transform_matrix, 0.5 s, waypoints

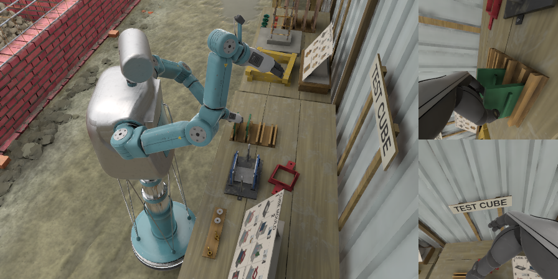R 514 -115 811, 24 72 -65, 85 -48 -21, 96, tips 15 -12 123, 21 106 124, 4 106 125. L 476 360 96, 17 62 -77, -97 25 -1, 13, tips 15 -27 124, 15 -67 125, 6 -44 74. Base. Camera 346 -1014 1421, -2 68 -73, 100 0 -2
right matrix: 0.467 0.850 0.244 0.514 0.499 -0.482 0.721 -0.115 0.730 -0.215 -0.649 0.811; gripper: 0.096; thumb: 0.015 -0.012 0.123; index: 0.021 0.106 0.124; middle: 0.004 0.106 0.125
left matrix: -0.181 -0.969 0.169 0.476 -0.746 0.247 0.618 0.360 -0.641 -0.014 -0.768 0.096; gripper: 0.013; thumb: 0.015 -0.027 0.124; index: 0.015 -0.067 0.125; middle: 0.006 -0.044 0.074
base: 0.000 0.000 0.000

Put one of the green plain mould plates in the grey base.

left matrix: -0.180 -0.969 0.169 0.476 -0.746 0.247 0.618 0.360 -0.641 -0.015 -0.767 0.096; gripper: 0.003; thumb: 0.015 -0.034 0.124; index: 0.015 -0.059 0.125; middle: 0.006 -0.043 0.074
